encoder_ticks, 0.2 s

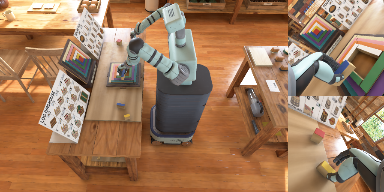R joints 3 94 -14 122 70 -88 127, 400 -489 867, 0 0 -100, 58 -82 0, 34, tips 13 16 104, 17 63 106, 4 63 105. L joints 137 21 -129 114 71 -47 143, 456 -19 906, 0 1 -100, -99 15 0, 14, tips 13 -24 104, 18 -51 105, 4 -51 106. Torso joints 218. Base. Camera 256 1052 2048, 2 -60 -80, -100 -3 -1
2087,3121,1884,3434,2840,1049,3488,34,13,16,104,17,63,106,4,63,105,3607,2284,577,3344,2855,1512,3673,14,13,-24,104,18,-51,105,4,-51,106,218,0,0,2048

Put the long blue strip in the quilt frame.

2084,3123,1886,3435,2840,1051,3489,34,12,16,104,17,63,106,3,63,105,3609,2219,636,3299,2993,1430,3702,0,15,-40,99,17,-42,102,4,-44,103,218,0,0,2048
